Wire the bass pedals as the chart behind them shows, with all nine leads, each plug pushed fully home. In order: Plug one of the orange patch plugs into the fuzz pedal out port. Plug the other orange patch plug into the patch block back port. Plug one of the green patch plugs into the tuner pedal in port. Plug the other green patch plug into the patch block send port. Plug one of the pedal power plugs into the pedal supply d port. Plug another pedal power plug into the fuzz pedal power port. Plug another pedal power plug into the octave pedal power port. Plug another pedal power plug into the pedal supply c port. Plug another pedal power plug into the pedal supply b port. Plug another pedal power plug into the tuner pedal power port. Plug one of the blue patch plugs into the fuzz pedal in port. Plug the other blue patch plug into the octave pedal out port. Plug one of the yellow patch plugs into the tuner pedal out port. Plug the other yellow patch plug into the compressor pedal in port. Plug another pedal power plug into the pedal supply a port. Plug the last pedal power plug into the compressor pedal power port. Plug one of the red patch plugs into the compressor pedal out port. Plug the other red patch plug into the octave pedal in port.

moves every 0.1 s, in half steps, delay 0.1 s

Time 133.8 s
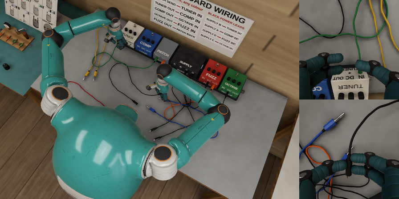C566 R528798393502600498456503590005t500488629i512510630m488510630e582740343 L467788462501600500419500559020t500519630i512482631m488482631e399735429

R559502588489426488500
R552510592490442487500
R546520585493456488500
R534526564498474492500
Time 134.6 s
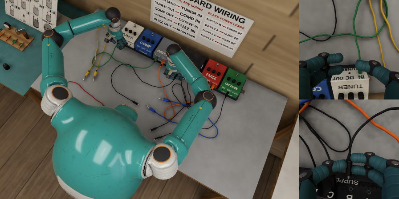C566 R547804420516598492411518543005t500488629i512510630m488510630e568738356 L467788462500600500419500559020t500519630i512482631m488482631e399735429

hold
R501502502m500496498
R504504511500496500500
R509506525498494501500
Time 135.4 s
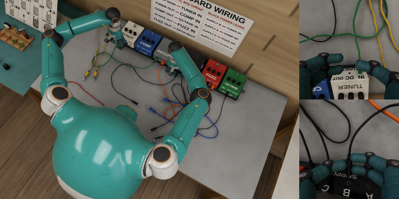C566 R550806426515598492410517539005t500488629i512510630m488510630e563739360 L467788462500600500419500559020t500519630i512482631m488482631e399735429

R509500516
R508500514
R510500513t500505497m500495498
R510500513t500506497i500494497
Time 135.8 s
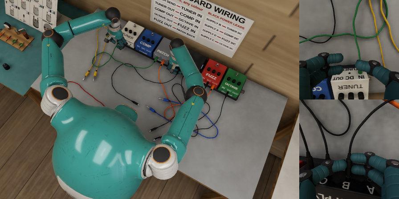C566 R552806430515598491409517539005t500488629i512511631m488510630e559739362 L467788462501600500419500559020t500519630i512482631m488482631e399735429

Rt500507496i500493496m500494497
R504500507
R504500502
R502500499
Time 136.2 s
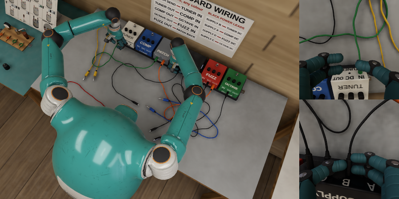C566 R552806431515598492409518539005t500488629i512510630m488510630e558739363 L467788462501600500419500559020t500519630i512482631m488482631e399735429

R502502499
hold
hold
Rt500504498i500496498m500497498
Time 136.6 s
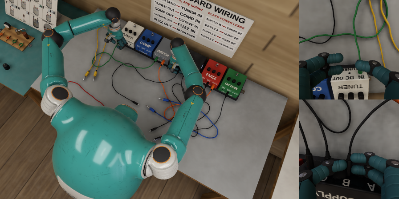C566 R552806430516598492409518539005t500488629i512510630m488510630e558739362 L467788462501600500419500559020t500519630i512482631m488482631e399735429

Rt500501500i500499500m500499500
Rt500499500i500501500m500501500
Rt500497500i500503500m500503500
Rt500496500i500504500m500504500
Rt500494501i500506500m500506500
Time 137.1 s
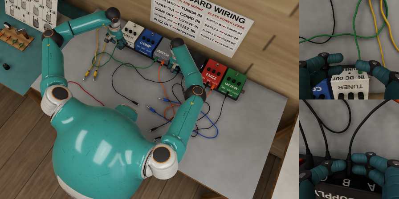C566 R552806430516598492410518539009t500486629i512512630m488512630e558739362 L467788462501600500419500559020t500519630i512482631m488482631e399735429

Rt500494501i500505500
Rt500495501
Rt500496500
hold
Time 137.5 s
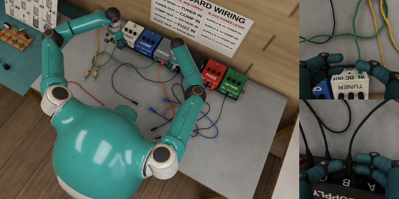C566 R552806431516598492410518539019t500481629i512518630m488517630e558739362 L467788462501600500419500559020t500519630i512482631m488482631e399735429

Rt500498501 L504502491500506500500
L509504472500516500500
L518506446500528500500
L526508421500542500500
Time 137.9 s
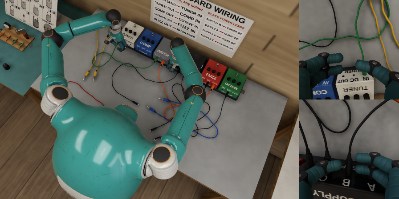C566 R552806431516598492410518539021t500479629i512518631m488518630e558739363 L468789458501600500424500566020t500519630i512482631m488482631e399735429

R499492498 L534512405498552501500
R498474497t500500501e506478499 L536514397498558501500
R494452490503498505500t500502500e528468489 L537512394498558501500
R486432471507498512500 L537510394500558500500
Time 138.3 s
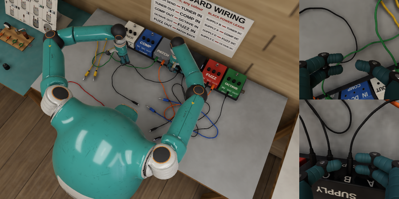C566 R552802430516598492409517539022t500479630i512518631m488518630e559737362 L475791437500600500455500589020t500519630i512482631m488482631e400737429

R488434447508500518500 L537514394498558501500
R508442433510502522500 L537512394498558501500
R536464429508500518500 L535512395498558501500
R566486435503500510500 L536512397500558500500
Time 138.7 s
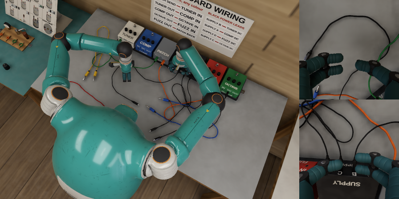C566 R552789419503600499408503539020t500481630i512518631m488518630e575732352 L483793414500600500497500600020t500519630i512482631m488482631e408741429

R582498442 L536512397500558500500
R587500446e549492436 L535512400498556501500
R577500454e539490443 L530510412498548501500
R556500466 L522508433500536500500
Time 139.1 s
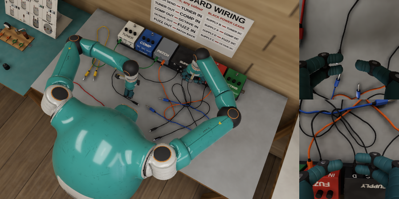C566 R569788406500600500408500539020t500481630i512518631m488518630e589731336 L490796392500600500538500592020t500519630i512482631m488482631e423745429

R534500479 L514504460500524500500
L506502483
R503500498
hold
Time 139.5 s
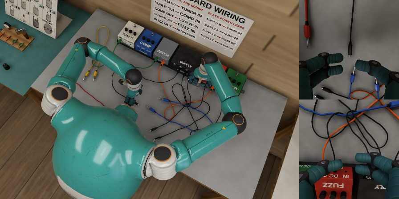C566 R575788402500600500408500539020t500481630i512518631m488518630e592730330 L493797384500600501552500586020t500519630i512482631m488482631e432747428

hold
Rt500499502i500501502m500502502
Rt500489510i500512510m500512510
Rt500471517i500532517m500532517
Rt500456514i500547514m500548514
Rt500459507i500543506m500543506
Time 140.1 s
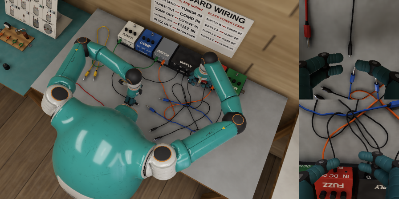C566 R575788402500600500408500539043t500470640i512530641m488530641e592730330 L493797385500600500551500586020t500519630i512482631m488482631e432747428

Rt500474500
Rt500485498i500512498m500512498
Rt500493498m500504499
hold
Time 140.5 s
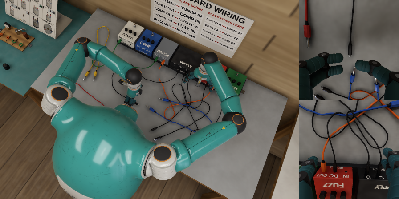C566 R575788402500600500408500539126t500428647i512572647m488572647e592730330 L493797385500600500551500586020t500519630i512482631m488482631e432747428

L500508500
L499522503
L498542504500498500500
L497560506
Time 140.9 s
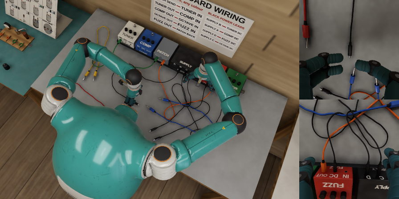C566 R575788402500600500408500539126t500425645i512574647m488574647e592730330 L493799385500600500551500586020t500519630i512482631m488482631e432748427

L497568506499498498500
L498564504
L498550501
L500532500500500500500
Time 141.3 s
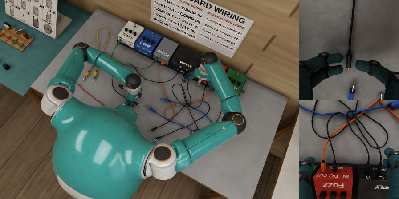C566 R575788402500600500408500539126t500424645i512574647m488574647e592730330 L492812386500600500550500587020t500519630i512482631m488482631e428755426

L500518500
hold
hold
hold
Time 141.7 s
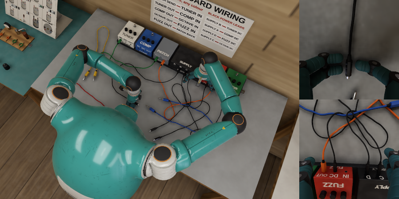C566 R575788402500600500408500539126t500424645i512574647m488574647e592730330 L492817386500600500550500587019t500519630i512482630m488482630e427758425

Rt500508500i500493500m500493500 Lt500495500i500505500m500505500
Rt500512500i500488500m500488500
R500500500t500511500m500489500 Lt500495500i500505500m500505500
Rt500509499i500490499m500490499 Lt500497500i500505500m500505500
Rt500507500i500490500m500490500 L500502500t500497500i500505500m500505500
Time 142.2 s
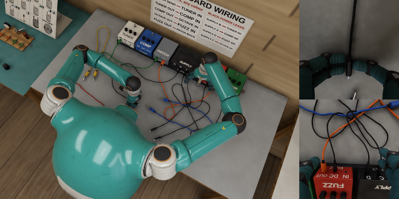C566 R575788402500600500408500539110t500435646i512563647m488563647e592730330 L492817386500600500550500587011t500514629i512487630m488487630e427758425

Rt500506500i500489500m500489500 Lt500502500i500505500
Rt500506500i500488500m500488500 Lt500500499i500500499m500500499
Rt500507500i500489500m500489500 Lt500497498i500502499m500502499
Rt500507500i500489500m500489500 Lt500493496i500503498m500503498
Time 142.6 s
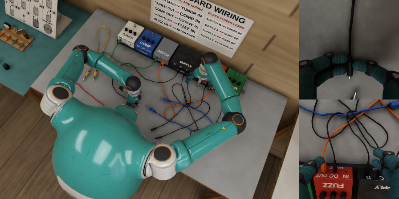C566 R575788402500600500408500539090t500443646i512551647m488550647e592730330 L492817386500600500550500587008t500515629i512490630m488490630e428758425

Rt500508500i500488500m500488500 L500502500t500493496i500504498m500504498
Rt500508500i500488500m500488500 Lt500493497i500506498m500506498
Rt500509500i500488500m500488500
Rt500509500i500488500m500488500
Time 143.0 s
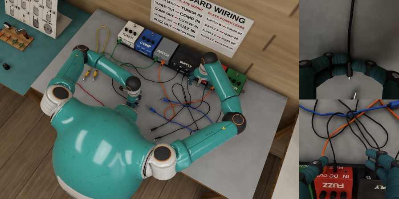C566 R575788402500600500408500539067t500452646i512537647m488537647e592730330 L492817386500600500550500587005t500512628i512490630m488489630e428758425

Rt500509500i500488500m500488500
Rt500512500i500488500m500489500
Rt500512500i500494500m500494500
Rt500512500i500495500m500496500
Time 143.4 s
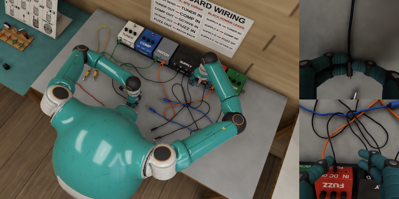C566 R575788402500600500408500539042t500463646i512523647m488523647e592730330 L492817386500600500550500587005t500512629i512490630m488490630e428758425

Rt500512500
Rt500503499i500496499m500496499
Rt500503500i500499500m500499500
Rt500503500
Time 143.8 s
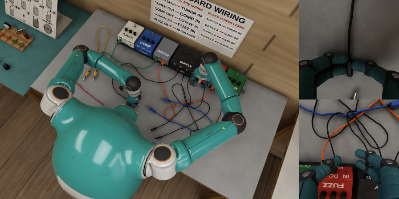C566 R575788402500600500408500539025t500477646i512519647m488519647e592730330 L492817386500600500550500587005t500512629i512490630m488490630e428758425

Ri500501500
hold
hold
hold
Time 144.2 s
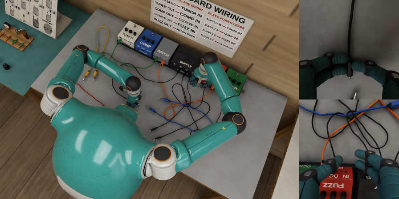C566 R575788402500600500408500539022t500480646i512519647m488519647e592730330 L492817386500600500550500587005t500512629i512490630m488490630e428758425

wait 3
R495502498500492500500 L500492500
R479502496500474500500 L500474500
R460504490500452500500 L499448503500498500500
R441506485500430500500 L496424505500494500500t500496499i500504498m500504498e503452514
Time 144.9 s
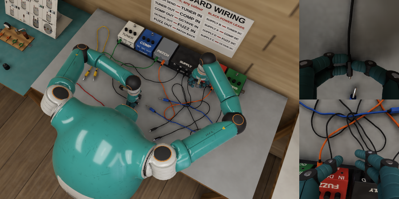C566 R572788402500600500404500527022t500480646i512519647m488519647e592730330 L492813386500600500550500587005t500512629i512490630m488490630e428757425

R430508482500414500500 L481420520500478500500
R423508482498406501500 L457442545500448500500t500496498
R420510481498402501500 L435472567500426500500t500495497i500505497m500505497
R418508482498402501500e490502519 L425490579500416500500i500504497m500504498
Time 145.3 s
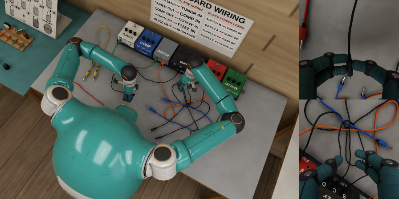C566 R557790398500600500407500464022t500480646i512519647m488519647e591731331 L486799393501600500525500597006t500513630i512490630m488490630e422748428

R422508480500404500500e487500521 L424498580500416500500
R425508481500408500500e485502522 L423500578500424500500t500496498i500504498
R436506484498418501500 L424498580501436502500
R452506488498440501500 L425500579499450503500
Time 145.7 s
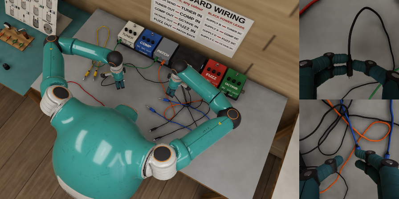C566 R540792394501600500452501412022t500480646i512519647m488519647e589732335 L469798410501600500467500594005t500513629i512490630m488490630e398744427

R471504493498462501500 L430500583501464502500
R486502496 L439500587504476502500
L461500593510480506500
L494500600516472512500
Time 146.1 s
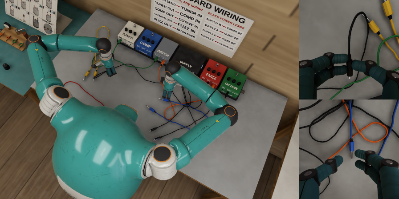C566 R535792392500600499475500403022t500480646i512519647m488519647e587733338 L455798429499600501444498583006t500513629i512490630m488490630e382737422

L524500604521464516500t500495497
L546500601523458521500
L553504594522460522500t500494496i500505497m500505497
L553514585517466518500t500493496i500506497
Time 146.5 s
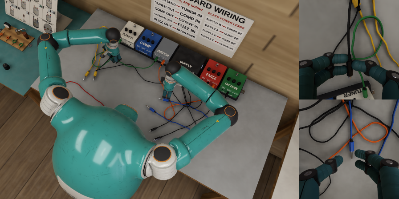C566 R535792392500600499474499403022t500480646i512519647m488519647e587733338 L460799450484598513425480563005t500513629i512490630m488490630e393739426

L545524571512476514500m500506497
L532528548
L519524526
L509512511
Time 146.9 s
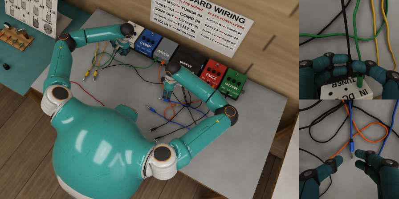C566 R535792392500600499474499403022t500480646i512519647m488519647e587733338 L468804464474595516419470551005t500512629i512490630m488490630e412743429

L504502502502500499500
L502500499
hold
hold
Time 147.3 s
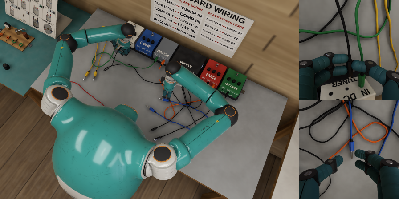C566 R535792392500600499474500403022t500480646i512519647m488519647e587733338 L469804464474595516419470550005t500512629i512490630m488490630e413743429

hold
L509504511498502501500
L516506523497502502500
L522508531497502502500
L520506532498504501500
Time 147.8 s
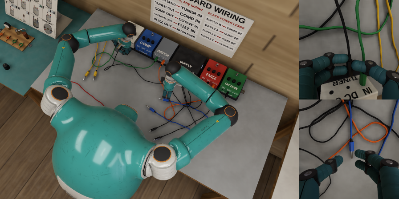C566 R535792392500600499474500403022t500480646i512519647m488519647e587733338 L470805467474595515420470552005t500512629i512490630m488490630e416744429

L515504526
L511502519500500500500
L509500516
L508498514
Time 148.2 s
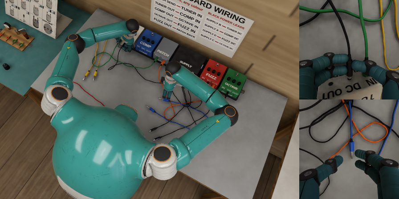C566 R535792392500600499474500403022t500480646i512519647m488519647e587733338 L474806472473595514421470553005t500512629i512491630m488490630e423744429

L508498514
L507498517
hold
L502500508
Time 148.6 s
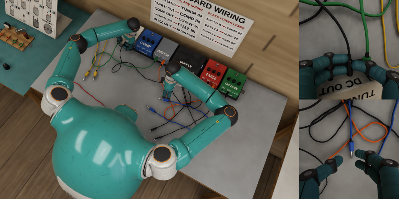C566 R535792392500600500474500403022t500480646i512519647m488519647e587733338 L475806474473595514421470553005t500512629i512490630m488490630e426743429

L500500504
L498500501
hold
hold
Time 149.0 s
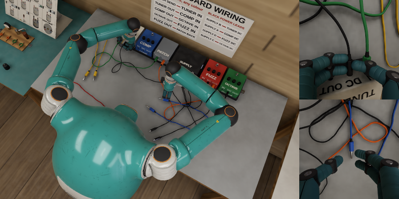C566 R535792392500600500474500403022t500480646i512519647m488519647e587733338 L475806474474595515421470553005t500512629i512490630m488490630e425743429

hold
R492516498 Lt500496498i500503498m500503498
R484536495503502501500 Lt500499500i500501500m500501500
R483560494 Lt500502500i500499500m500499500
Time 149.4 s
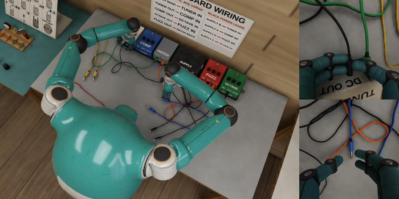C566 R534795392500600500474500403022t500480646i512519647m488519647e587733338 L475806474474595515421470553005t500513629i512490630m488490630e425743429

R488572495500502500500 Lt500503500i500497500m500497500
R495568498 Lt500504500i500496500m500496500
R500554500 L500498500t500506500i500493500m500494500
R510534497 L499486498t500504500i500493500
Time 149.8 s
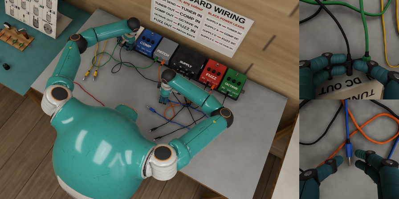C566 R532808391500600500473500404022t500480646i512519647m488519647e585741339 L475806474474595515421470553012t500516630i512487630m488486630e425743429

R518518495 L498470497t500502500i500496500
R524510493 L493452488496500493500
R521506493 L487440477491500484500
R515504494 L477442467486500476500
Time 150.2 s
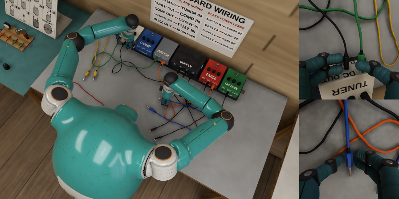C566 R535812390500600500473500404021t500480646i512519647m488518647e586744336 L474798473477596513420474553020t500519630i512482630m488483631e422741430

Rm500501500 L473454460481500470500
L476466465482500471500
L483476475488500479500
L492488486494500490500
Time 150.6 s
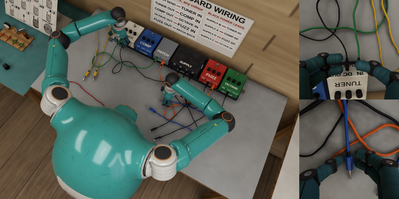C566 R536812390500600501473501404021t500480646i512519646m488518646e587744335 L469789465497600502417496555020t500519630i512482630m488482631e406738430

hold
hold
hold
Ri500501501m500502501 Lt500502502i500498502m500498502
Lt500513511i500487511m500486511
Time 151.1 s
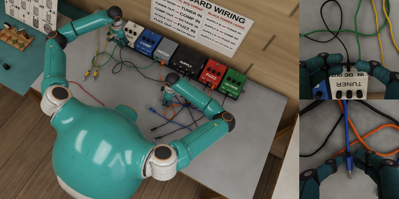C566 R536812390500600501473501404021t500480646i512519646m488518646e587744335 L469788464500600500417499555020t500519630i512482630m488482631e403738429

Lt500533518i500466518m500466518
Lt500544514i500457514m500456514
Rt500501499 Lt500539506i500462506m500462506
hold
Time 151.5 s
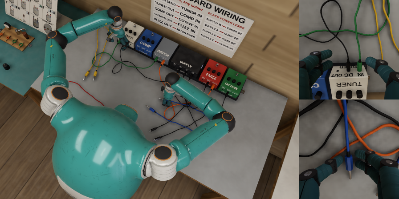C566 R536812390500600500473500404021t500480646i512518647m488519647e587744335 L469788464499600500417499555079t500548647i512452648m488453648e403738429

Lt500513498i500486498m500486498
Ri500502500
Rt500499500
Rt500503501i500495500m500495500 Lt500492499i500508499m500508499
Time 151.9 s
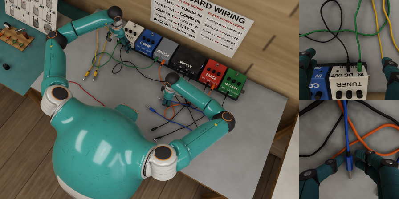C566 R536812390500600500473500404020t500481645i512518647m488519647e587744335 L469788464499600500417499555126t500574646i512428647m488427647e403738429

Ri500495500 L500500500499500498500t500489500i500511500m500512500
Rt500504500m500495500 Lt500490499i500511499
Rt500505500i500495500m500495500 Lt500491499i500511499m500510499
Rt500505500i500495500m500495500 Lt500493500i500511500m500510500
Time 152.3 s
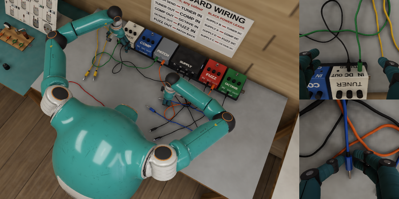C566 R536812390500600500473500404014t500483646i512515647m488515647e587744335 L469788464500600500417500555110t500564646i512437647m488437647e403738429

Rt500505500i500495500m500495500 Lt500494500i500512500m500511500
Rt500499500i500498500m500500499 Lt500494500i500513500m500512500
Rt500509496i500494497m500493497 Lt500493500i500512500m500511500
Rt500517493i500488495m500487495 Lt500493500i500512500m500511500
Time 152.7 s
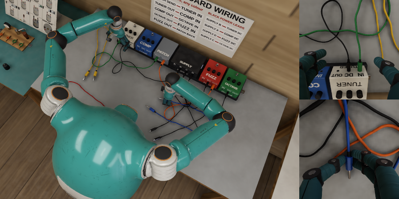C566 R537812390500600501473500404010t500485646i512512647m488513647e587743335 L469788464500600500417500555088t500556646i512451646m488449647e403738429

Rt500523489i500484493m500483493 Lt500492500i500512500m500512500
R499494498t500521490 Lt500492500i500512500m500512500
R499476498 Lt500491500i500512500m500512500
R501448502500502500500 Lt500491500i500512500m500512500
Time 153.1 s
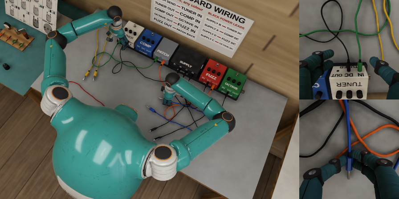C566 R537812389500600500473500404006t500488645i512510646m488512646e587743335 L469788464500600500417500555066t500547646i512465646m488463647e403738429

R503424501500504500500 Lt500490500i500512500m500512500
R518422504500526500500 Lt500488500i500505500m500511500
R544444509500560500500e516464484 Lt500488500i500505500m500506500
R567470513500586500500e518476476 Lt500487500i500503500m500504500e498494501
